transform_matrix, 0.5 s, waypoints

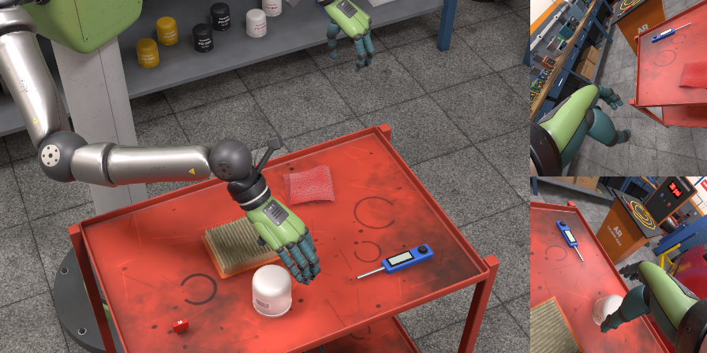R 737 -230 121, 1 0 -100, 100 -2 1, 96, tips 15 -12 123, 21 106 124, 4 106 125, -13 107 122, -28 104 102. L 557 258 175, 1 1 -100, -100 1 -1, 50, tips 15 -14 125, 24 -79 126, 6 -80 125, -10 -40 66, -22 -39 60. Camera 1258 -973 1275, -42 55 -72, 81 59 -2
right matrix: 0.018 1.000 0.015 0.737 1.000 -0.018 0.003 -0.230 0.003 0.015 -1.000 0.121; gripper: 0.096; thumb: 0.015 -0.012 0.123; index: 0.021 0.106 0.124; middle: 0.004 0.106 0.125; ring: -0.013 0.107 0.122; little: -0.028 0.104 0.102
left matrix: -0.012 -1.000 0.011 0.557 -1.000 0.012 0.006 0.258 -0.006 -0.011 -1.000 0.175; gripper: 0.050; thumb: 0.015 -0.014 0.125; index: 0.024 -0.079 0.126; middle: 0.006 -0.080 0.125; ring: -0.010 -0.040 0.066; little: -0.022 -0.039 0.060

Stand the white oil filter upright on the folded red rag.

right matrix: 0.022 1.000 0.012 0.727 1.000 -0.022 0.003 -0.253 0.003 0.012 -1.000 0.119
left matrix: -0.006 -1.000 0.009 0.557 -1.000 0.006 0.005 0.257 -0.005 -0.009 -1.000 0.175; index: 0.024 -0.080 0.126; little: -0.021 -0.039 0.060
